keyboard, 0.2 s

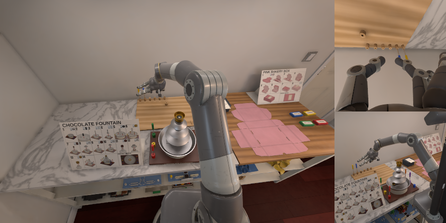R -100 573 783, -26 85 46, -96 -16 -24, 26, tips 0 -26 176, 30 124 157, 0 23 178, -30 115 165. Base. Camera 782, 0 71 70, 100 0 0

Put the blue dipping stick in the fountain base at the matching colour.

> a27 f2 w26 i8 q9 l1 ring 0 1 0
